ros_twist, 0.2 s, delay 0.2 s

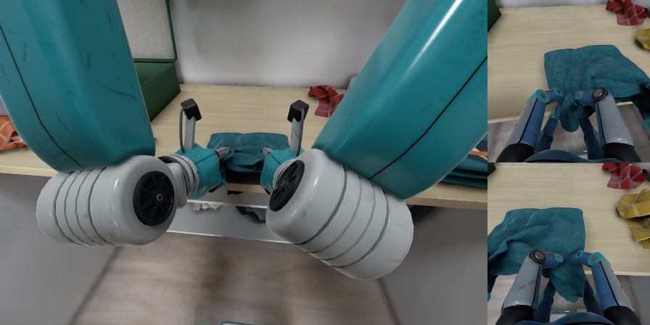R 410 -42 862, 82 2 -58, -39 -72 -58, 7, tips 0 -12 119, 9 0 119, 0 9 118, -10 0 119. L 412 89 861, 83 -13 -55, 28 -75 60, 10, tips 0 12 119, 9 0 119, 0 -11 119, -10 0 119. Base. Head 5 42. Camera 160 8 1095, 74 7 -67, 9 -100 0

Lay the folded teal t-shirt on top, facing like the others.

right_twist: {linear: {x: 0.048, y: 0.001, z: 0.107}, angular: {x: 0.00, y: 0.39, z: 0.00}}
right_gripper: {position: 0.000}
right_thumb: {thumb_x: 0.000, thumb_y: 0.000, thumb_z: 0.000}
right_index: {index_x: 0.000, index_y: 0.000, index_z: 0.000}
right_middle: {middle_x: 0.000, middle_y: 0.000, middle_z: 0.000}
right_ring: {ring_x: 0.005, ring_y: 0.000, ring_z: -0.003}
left_twist: {linear: {x: 0.051, y: -0.001, z: 0.109}, angular: {x: 0.00, y: 0.39, z: 0.00}}
left_gripper: {position: 0.000}
left_thumb: {thumb_x: 0.000, thumb_y: 0.000, thumb_z: 0.000}
left_index: {index_x: 0.000, index_y: 0.000, index_z: 0.000}
left_middle: {middle_x: 0.000, middle_y: 0.002, middle_z: -0.006}
left_ring: {ring_x: 0.000, ring_y: 0.000, ring_z: 0.000}
cmd_vel: {linear: {x: 0.000, y: 0.000}, angular: {z: 0.00}}
head: {pan: 0.00, tilt: 0.00}
